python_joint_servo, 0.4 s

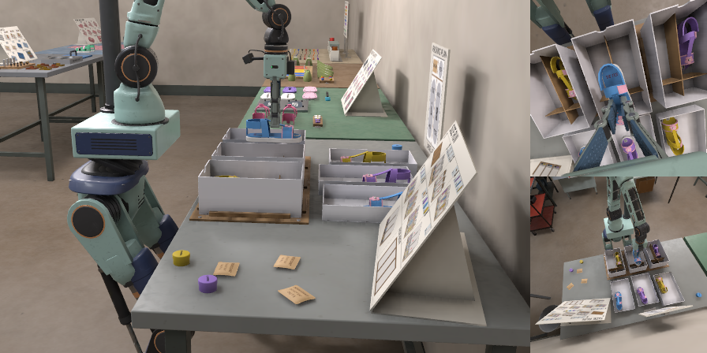R joints -13 11 6 125 -2 45 20, 381 115 186, 0 0 -100, 1 100 0, 10. Torso joints 376. Base. Camera 489 -1553 524, -8 95 -29, 100 8 0
arm.servo_j([-0.219, 0.188, 0.105, 2.178, -0.029, 0.779, 0.348])
arm.gripper.move(0.010)
torso.move(0.376)
base.move(0.000, 0.000, 0.000)

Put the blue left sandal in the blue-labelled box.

arm.servo_j([-0.331, 0.107, 0.173, 2.329, -0.027, 0.719, 0.528])
arm.gripper.move(0.000)
